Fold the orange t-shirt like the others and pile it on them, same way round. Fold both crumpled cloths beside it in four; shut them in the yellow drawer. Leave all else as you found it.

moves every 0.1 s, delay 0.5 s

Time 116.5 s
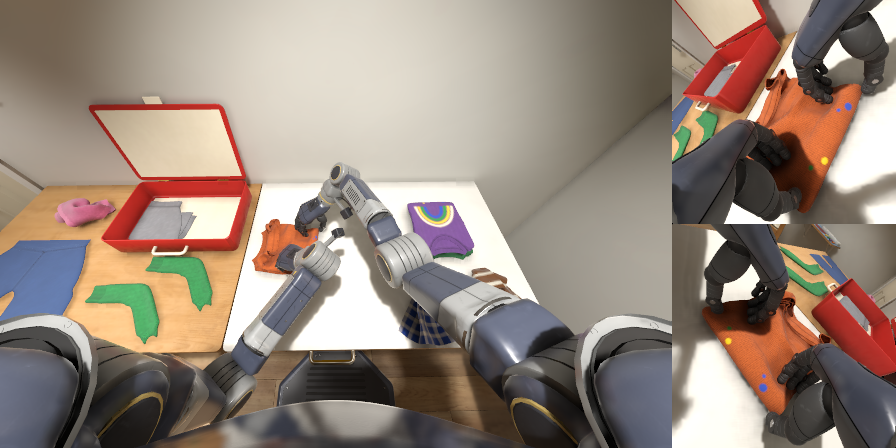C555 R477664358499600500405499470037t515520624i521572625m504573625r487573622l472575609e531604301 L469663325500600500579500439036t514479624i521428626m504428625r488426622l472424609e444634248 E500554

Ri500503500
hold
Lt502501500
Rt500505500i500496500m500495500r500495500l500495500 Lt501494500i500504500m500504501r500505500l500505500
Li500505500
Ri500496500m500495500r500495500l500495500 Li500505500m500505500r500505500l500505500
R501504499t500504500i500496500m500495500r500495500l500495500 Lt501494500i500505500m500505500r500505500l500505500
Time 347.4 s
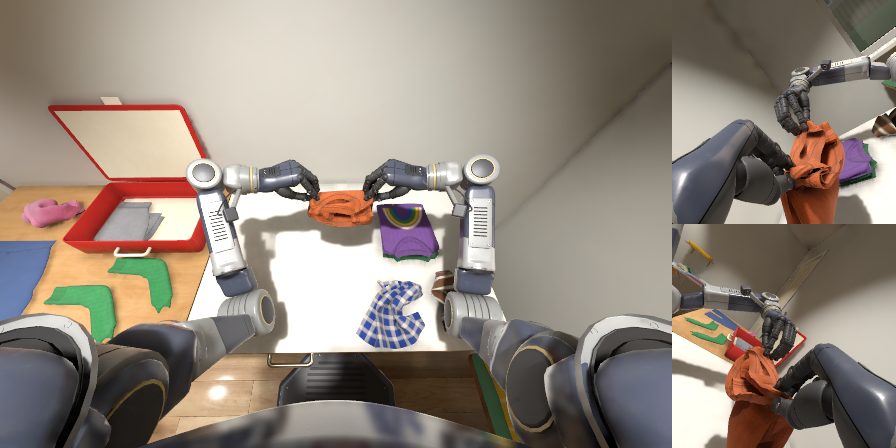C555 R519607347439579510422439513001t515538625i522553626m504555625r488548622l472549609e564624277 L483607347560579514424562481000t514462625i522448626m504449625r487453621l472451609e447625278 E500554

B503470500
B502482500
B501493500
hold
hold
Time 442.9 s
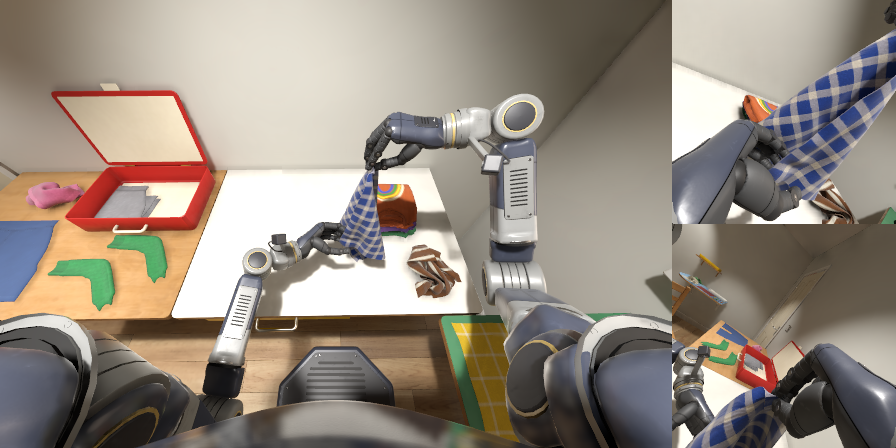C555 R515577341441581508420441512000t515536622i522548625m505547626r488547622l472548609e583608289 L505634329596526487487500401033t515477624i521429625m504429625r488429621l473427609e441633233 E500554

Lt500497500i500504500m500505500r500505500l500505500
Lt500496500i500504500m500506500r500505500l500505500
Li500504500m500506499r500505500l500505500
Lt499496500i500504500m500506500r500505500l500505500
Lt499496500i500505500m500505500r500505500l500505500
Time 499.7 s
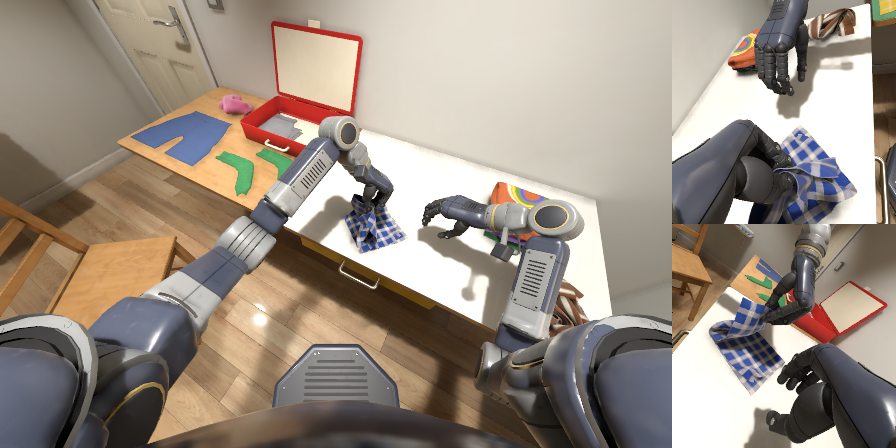C555 R564624334482597518431474568035t515522625i521572625m504572625r488572621l473574610e577629252 L523623348491597479402487484000t515461625i522449626m503453626r488453622l472451610e451600306 E500554

R505498494500503499500 L507509502
R505498494500503500500 L507508501500500502500
R504497494 L506508501499500502500
R503497494500502500500 L507508501499500502500
R502498495500503500500 L506509501
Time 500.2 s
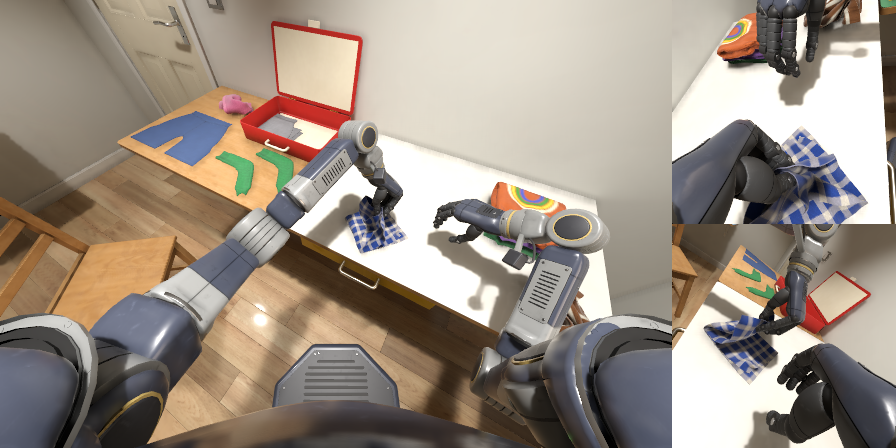C555 R569622330483597520439474575035t515522625i521572625m504572625r488572621l473574610e575630249 L529629349483596477403480484000t515461625i522449626m503453626r488453622l472451610e459595308 E500554

R500499496500503500500 L505508501500500502500
R499499497 L502504500
L500501499
hold
hold
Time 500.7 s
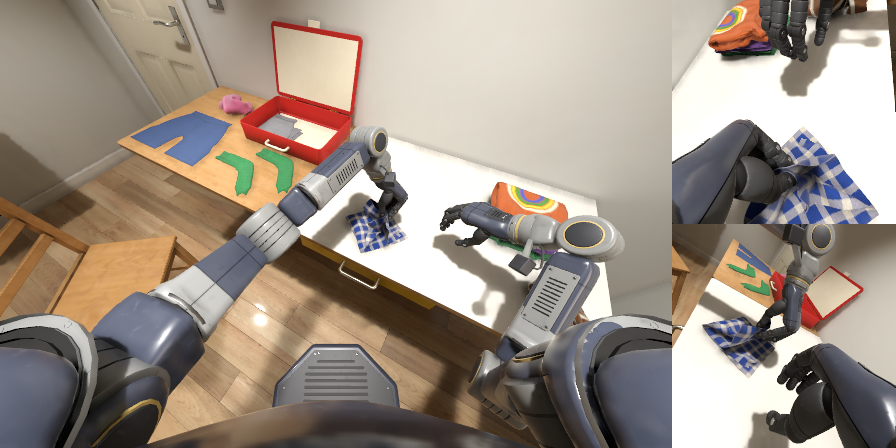C555 R571621327485597521443474578035t515522625i521572625m504572625r488572621l473574610e573630248 L534634350479595475404475485000t515461625i522449626m503453626r488453622l472451610e465592308 E500554

hold
hold
hold
hold
L501502499
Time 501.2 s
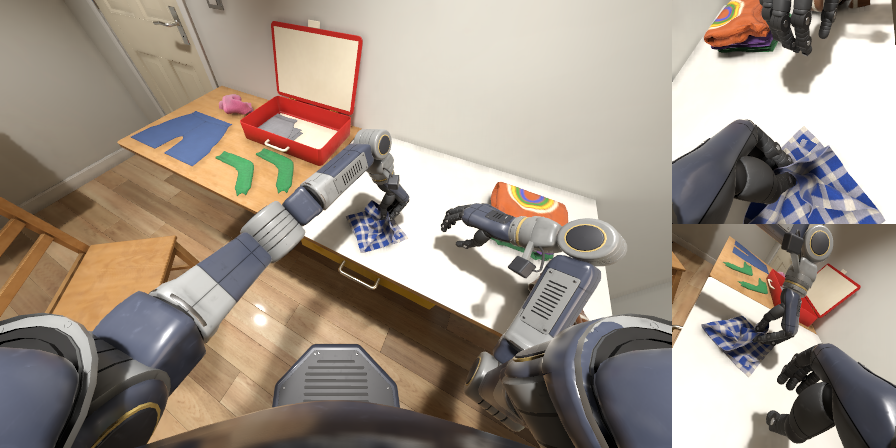C555 R572621326485597521444474579035t515522625i521572625m504572625r488572621l473574610e572631247 L535636351478594475405474485000t515461625i522449626m503453626r488453622l472451610e467590308 E500554

L502506500
L503507501
L503507501
L503506500
L502505500
L501503500
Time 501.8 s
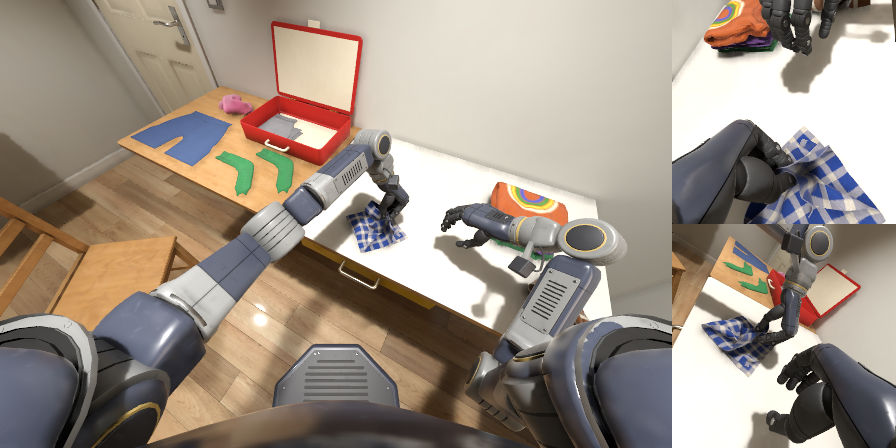C555 R572621326485597521444474579035t515522625i521572625m504572625r488572621l473574610e572631247 L535637351478594475405474485000t515461625i522449626m503453626r488453622l472451610e468590308 E500554

L500501499
hold
hold
hold
hold
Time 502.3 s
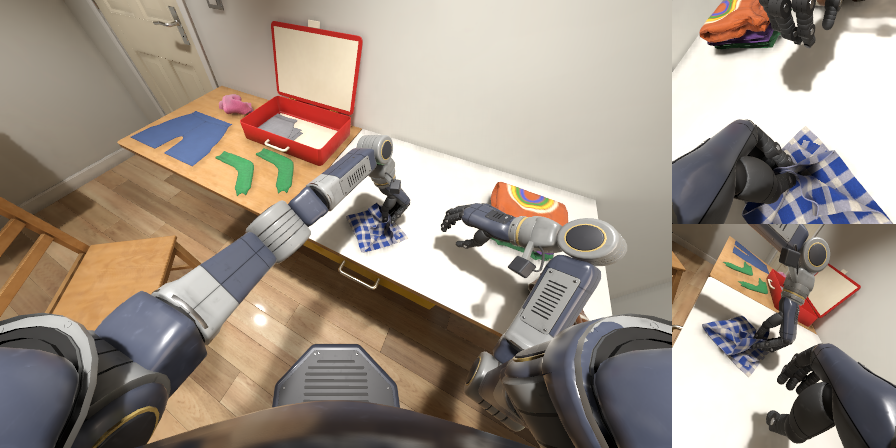C555 R572621326485597521444474579035t515522625i521572625m504572625r488572621l473574610e572631247 L537641352478594475405474485000t515461625i522449626m503453626r488453622l472451610e470589307 E500554

hold
L498499498
hold
hold
L499499499
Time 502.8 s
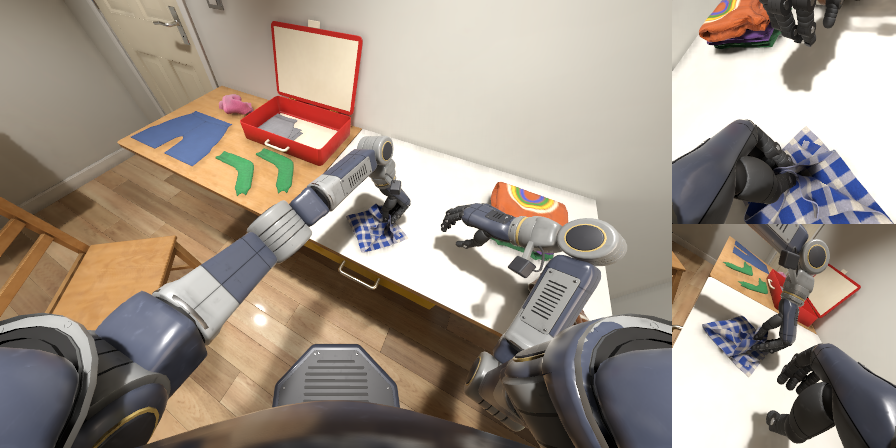C555 R572621326485597521444474579035t515522625i521572625m504572625r488572621l473574610e572631247 L537641352478594475405474485000t515461625i522449626m503453626r488453622l472451610e471589307 E500554

hold
hold
L500499499501500496500t504473486i497514493m501503496r499494501l499495501
L501499499503500492500t501498497i499492501m500487500r499484501l498485501
L502499500503500491500t501518500i500480500m500476500r499477500l500474500
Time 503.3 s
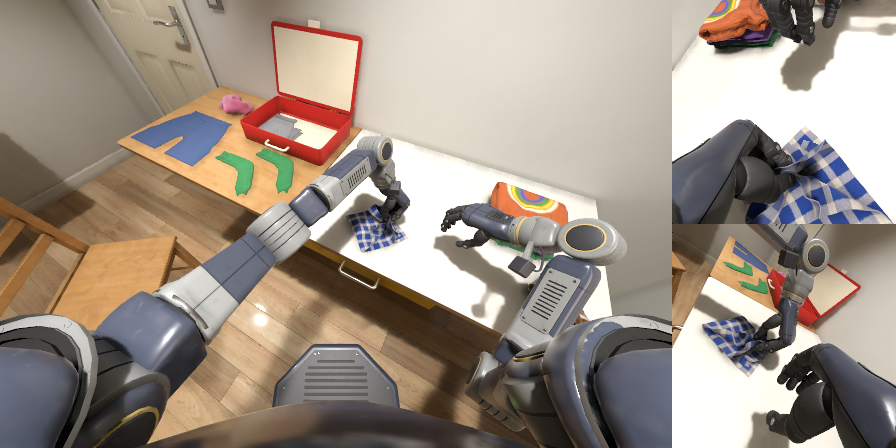C555 R572621326485597521444474579035t515522625i521572625m504572625r488572621l473574610e572631247 L537641352478594475405474485000t515461625i522449626m503453626r488453622l472451610e470589307 E500554

L502499500503500491500t503523501i503477499r500477500l501477499
L502499499503500490500t501523502i502481499m501485500r501487499l502486499e486513497
L502500499503500490500t500510500i501492499m501492499r501493499l501494499
L502500500503500490500m501496500
L503500499503500490500
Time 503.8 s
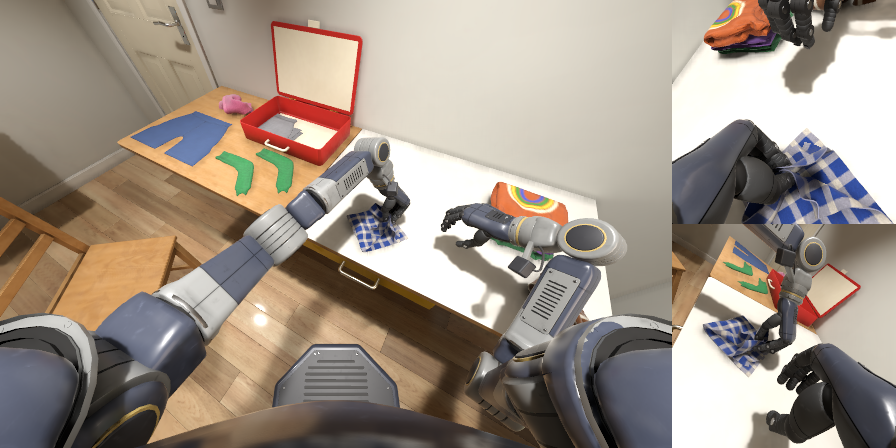C555 R572621326485597521444474579035t515522625i521572625m504572625r488572621l473574610e572631247 L537641352483596477403480484000t513459623i517446626m503449625r487447623l471446610e468592306 E500554

L502500499503500490500r500499500
L502499499503500491500
L501499500502499494500
hold
hold
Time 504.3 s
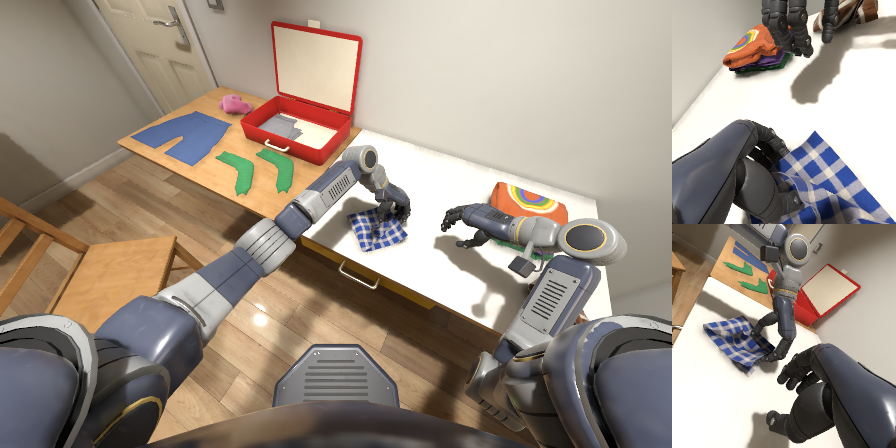C555 R572621326485597521444474579035t515522625i521572625m504572625r488572621l473574610e572630247 L540641352501598483401498484041t515482624i521425625m504425625r488425622l473423609e461600304 E500554

hold
L498500495
L498500492
L498500491
L499500491
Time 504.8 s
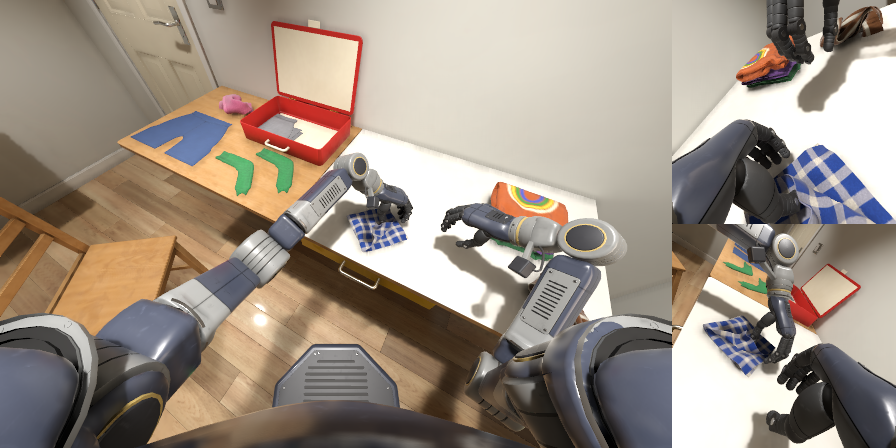C555 R572621326485597521444474579035t515522625i521572625m504572625r488572621l473574610e572630247 L542641353514598487402512483042t515482624i521425625m504425626r488424622l472422609e458605301 E500554

L500501492
L500500493
L501499492
L503499492
L505499492
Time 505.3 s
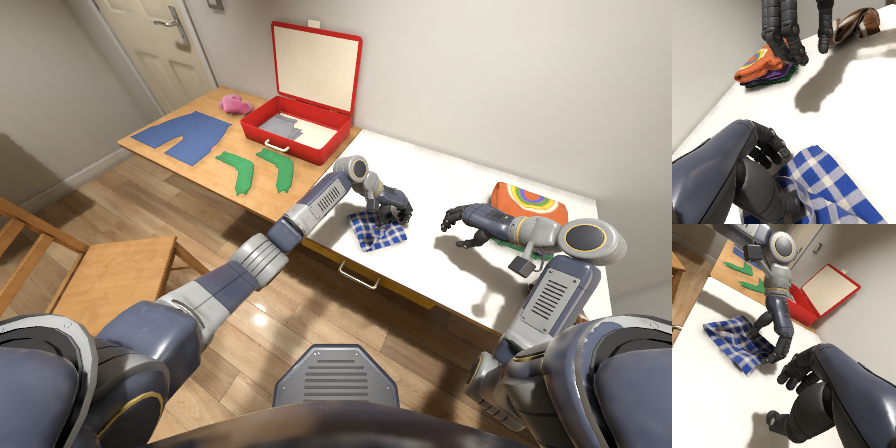C555 R572621326485597521444474579035t515522625i521572625m504572625r488572621l473574610e572630247 L541641351514598487402511483042t515482624i521425625m504425626r488424622l472422609e457607300 E500554

L505499492
L506499491
L506500491
L506500492
L506499492
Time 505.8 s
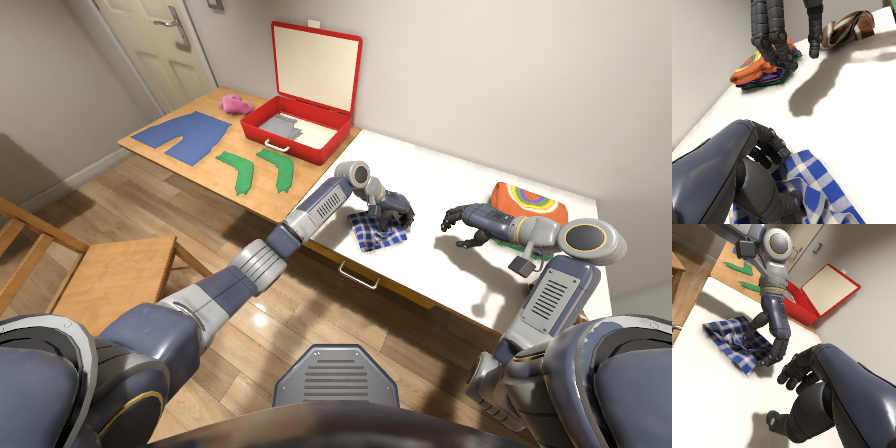C555 R572621326485597521444474579035t515522625i521572625m504572625r488572621l473574610e572630247 L542642347514598487402511483042t515482624i521425625m504425626r488424622l472422609e456609298 E500554

L506499492
L506500493
L506499493
L506499493
L506499493
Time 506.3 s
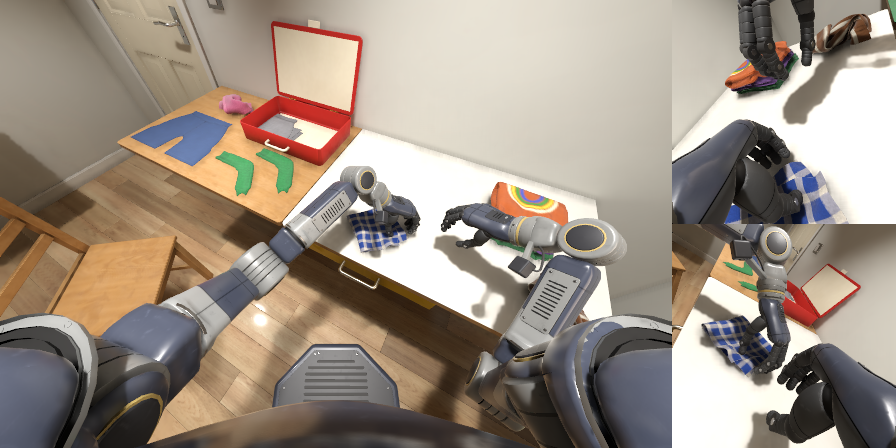C555 R572621326485597521444474579035t515522625i521572625m504572625r488572621l473574610e572630247 L546642343514598487402511483042t515482624i521425625m504425626r488424622l472422609e457610297 E500554

L505499493
L505499493
L504498494
L504495495
L503493495
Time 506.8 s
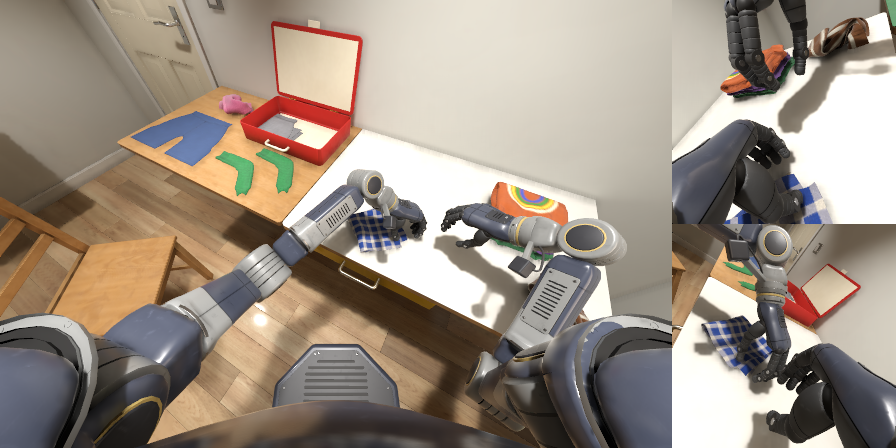C555 R572621326485597521444474579035t515522625i521572625m504572625r488572621l473574610e572630247 L550642339514598487402511483042t515482624i521425625m504425626r488424622l472422609e459611296 E500554

L502490495
L502488496
L501491497
hold
hold
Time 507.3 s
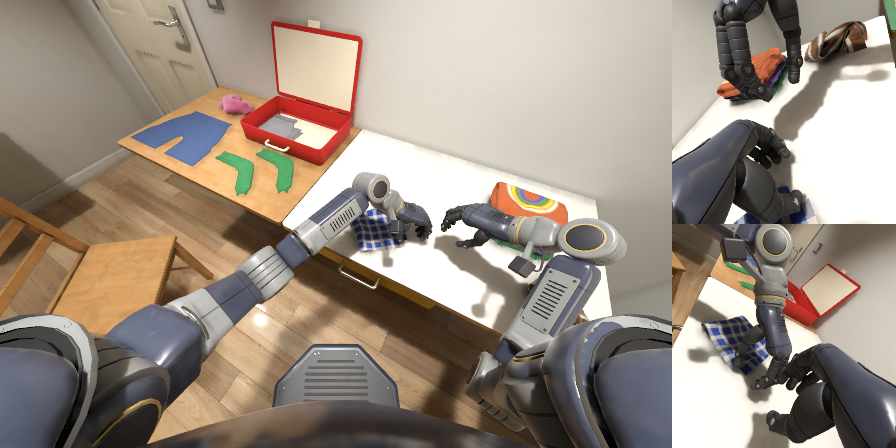C555 R572621326485597521444474579035t515522625i521572625m504572625r488572621l473574610e572630247 L553641336514598487402511483042t515482624i521425625m504425626r488424622l472422609e460611295 E500554

hold
L496492500
L492485500
L489482500
L487484499
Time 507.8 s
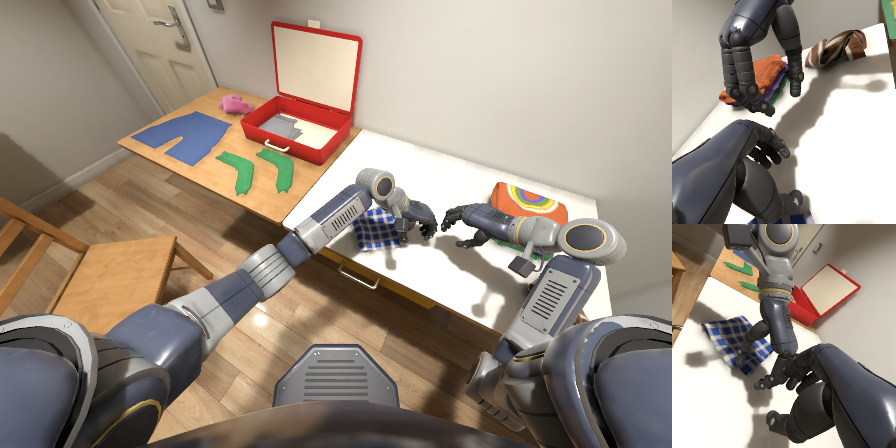C555 R572621326485597521444474579035t515522625i521572625m504572625r488572621l473574610e572630248 L554637335514598487402511483042t515482624i521425625m504425626r488424622l472422609e461610296 E500554

L485486500
L484487500
L483490499
L481492499
L479494499501496500500e485506497
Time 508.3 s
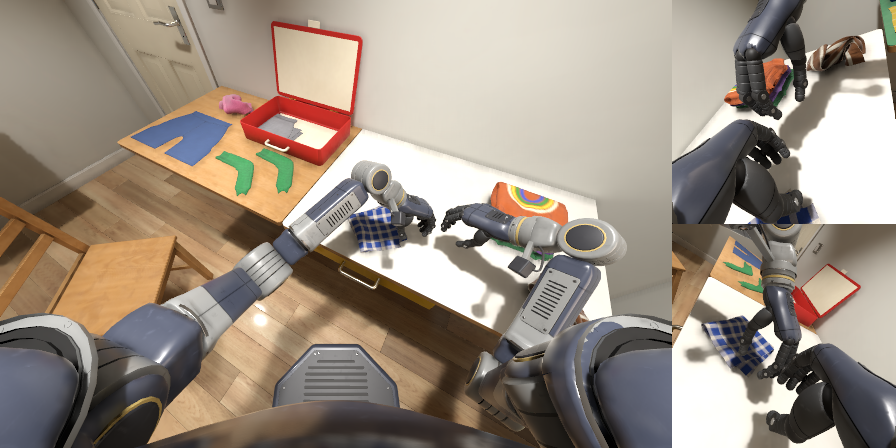C555 R572621326485597521444474579035t515522625i521572625m504572625r488572621l473574610e572630247 L551631335514598487402512483042t515482624i521425625m504425626r488424622l472422609e459610297 E500554

R498500499499498499500 L478496499502491500500e482510492
R496500499499497499500 L476498498502488501500
R494499500499497499500 L474497498503488501500
R492500500499498499500 L471497498503488501500
R491500500499498499500 L469498498502488501500
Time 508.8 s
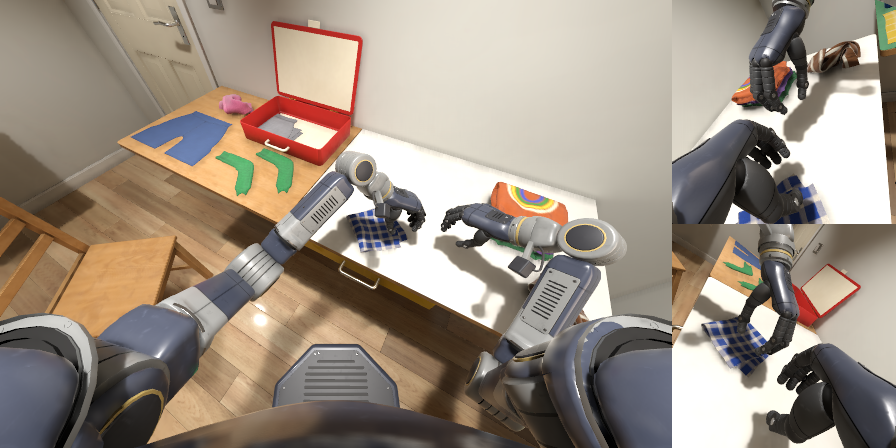C555 R572621326485597521444474579035t515522625i521572625m504572625r488572621l473574610e572631247 L543626335514598487402512483042t515482624i521425625m504425626r488424622l472422609e454611297 E500554

R490500500499498499500 L466498498502489501500
R489500500499497499500 L464498498502489501500
R487500500499497499500 L462498498502488500500
R486500500499498499500e501500500 L460498497503488500500
R485501500500498499500e501500499 L458498497503489501500
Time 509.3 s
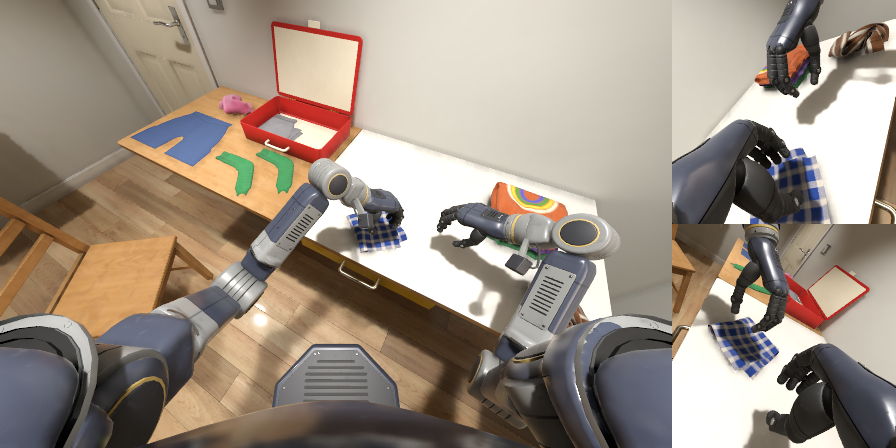C555 R569621326486597518440477577035t515522625i521572625m504572625r488572621l473574610e573630248 L528625335515599495408512462042t515482624i521425625m504425626r488424622l472422609e445618290 E500554

R485501500500497499500e499500501 L457499497502489501500
R484501500499497499500 L455499497502489501500
R482501500499498500500 L452499497502488501500
R481501501499498500500 L450499497502488501500
R481501501499497499500 L449499497502489501500
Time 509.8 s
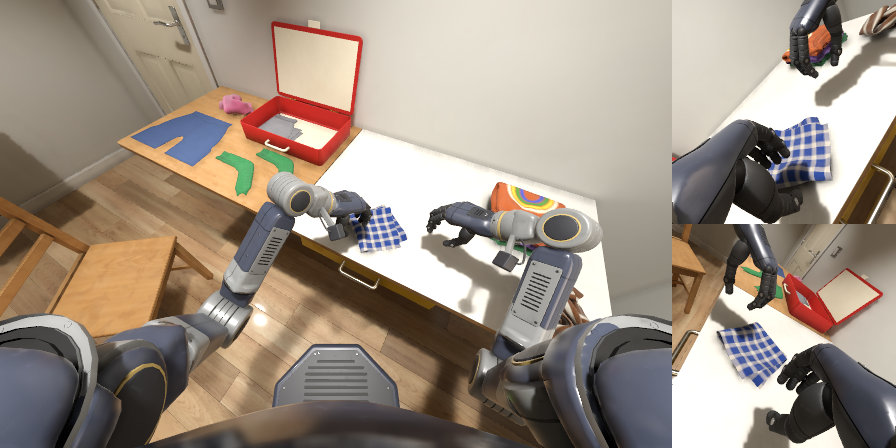C555 R563622327487598516436480574035t515522625i521572625m504572625r488572621l473574610e574630249 L507624334515599503419514443042t515482624i521425625m504425626r488424622l472422609e438626277 E500554

R480501501499497499500 L448500497502489501500
R481501500 L450500497502489501500
R488501499500499500500 L469500497502493501500
R496500499 L489500498
hold
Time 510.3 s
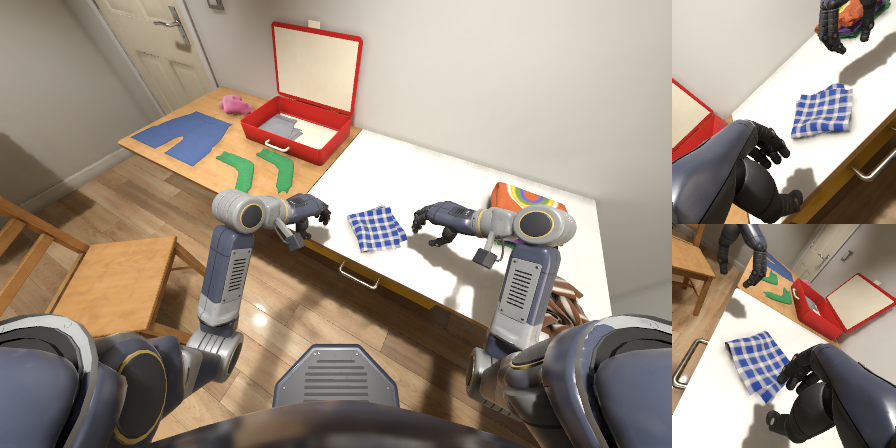C555 R554623328487598513432482571035t515522625i521572625m504572625r488572621l473574610e573630250 L481623334513599511434516427042t515482624i521425625m504425626r488424622l472422609e435631262 E500554

L501499500
hold
R500495499e503495500 L500495499e497495502
R500487499e503487500 L500487499e498487501
R500479499e502480501 L500479499e499481502
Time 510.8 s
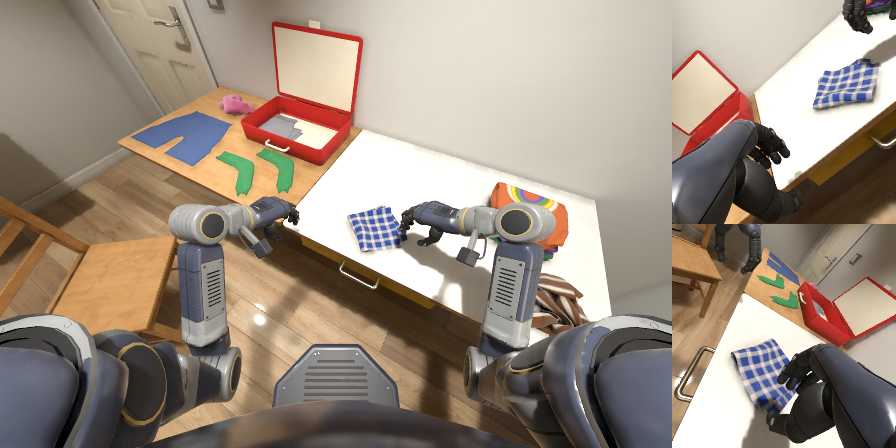C555 R547623328488598512430483570035t515522625i521572625m504572625r488572621l473574610e572631251 L464624333510598515443518420042t515482624i521425625m504425626r488424622l472422609e437633253 E500554

R500475499e503478503 L500475499e498478505
R500475499e504478504 L500475499e497479506
R500479499e501480502 L500479499e499480502
R500481499e500480500 L500481499e500480501
R499481499e499480500 L500481499e500480500
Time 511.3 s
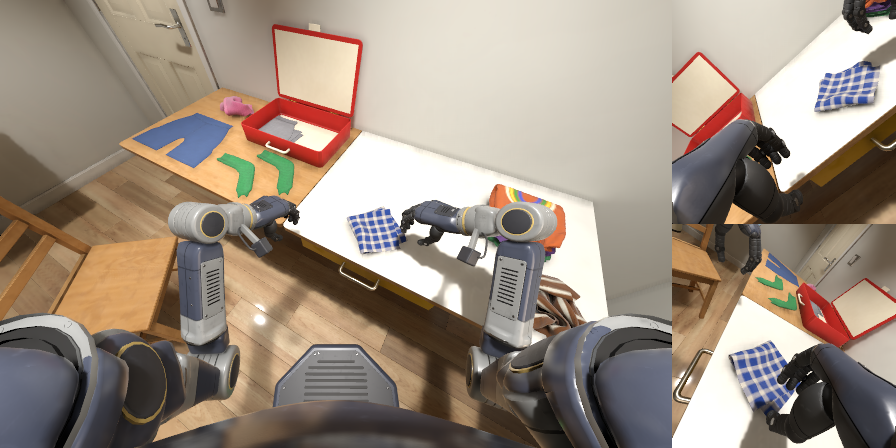C555 R547623328487598512430483570035t515522625i521572625m504572625r488572621l473574610e573631251 L464623333510598515443518420042t515482624i521425625m504425626r488424622l472422609e436634254 E500554

R499483499e498481499 L500483499e501480498
R500488499e495484496 L499489499e503483494
Le503491496
L500499499
hold
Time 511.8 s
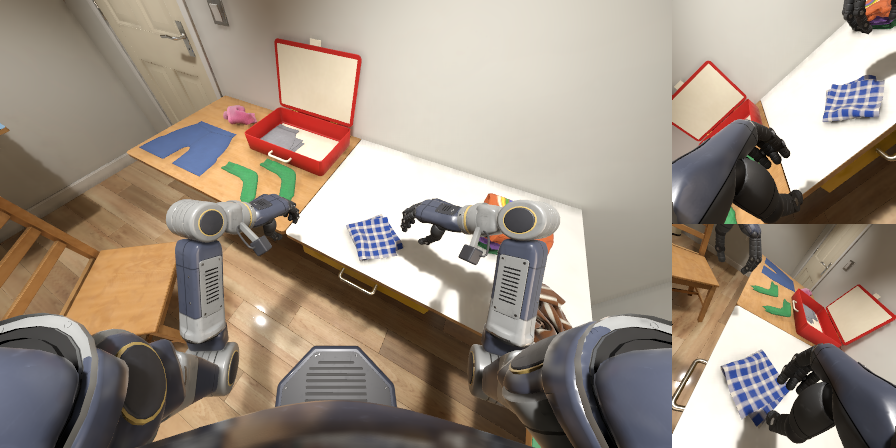C555 R548622328487598512430483570035t515522625i521572625m504572625r488572621l473574610e574631252 L464622333510598515443518420042t515482624i521425625m504425626r488424622l472422609e435634255 E500554

hold
hold
B500499498
B502494489
B503486475
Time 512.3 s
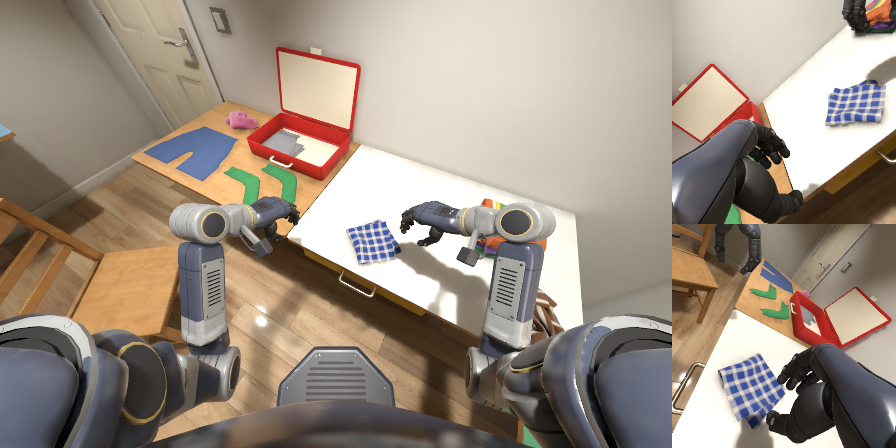C555 R548624328487598512431483570035t515522625i521572625m504572625r488572621l473574610e572630251 L464624333510598515443518420042t515482624i521425625m504425626r488424622l472422609e436633254 E500554

B505478461
B506472449
B507466439
R501500499 B507462432
B507461429
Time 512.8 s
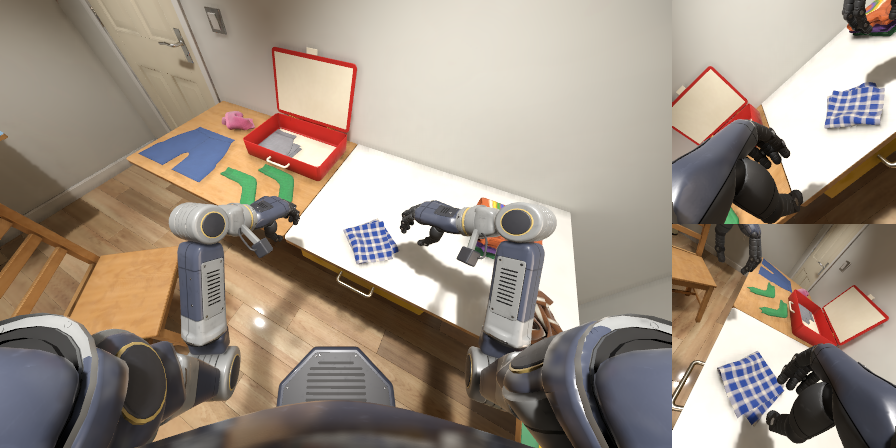C555 R548623328488599512430483570035t515522625i521572625m504572625r488572621l473574610e573630252 L465623333510598515443518420042t515482624i521425625m504425626r488424622l472422609e437633253 E500554

B507461429
B507462431
B506465437
B506471446
B505477457
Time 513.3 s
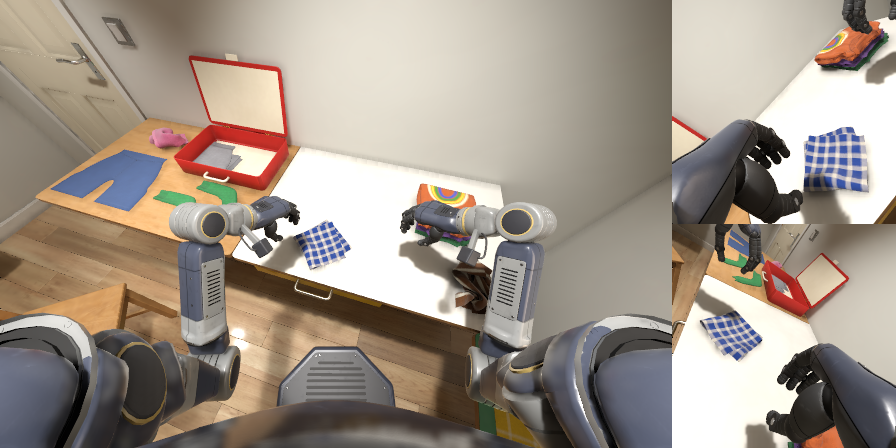C555 R548624328488599512430483570035t515522625i521572625m504572625r488572621l473574610e569630252 L465623333510598515443518420042t515482624i521425625m504425626r488424622l472422609e433633251 E500554

B504484470
B502492485
hold
L497500499
hold
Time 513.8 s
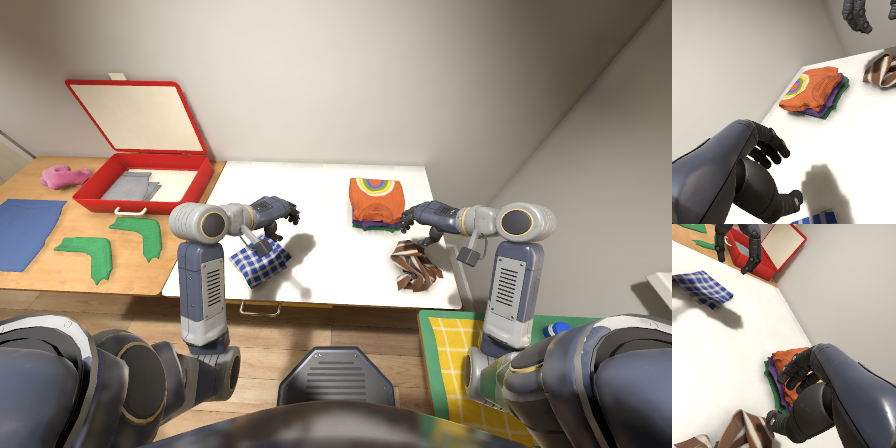C555 R547624328487598512431482570035t515522625i521572625m504572625r488572621l473574610e569630252 L464623333509598515443517420042t515482624i521425625m504425626r488424622l472422609e433633252 E500554

hold
hold
hold
hold
hold
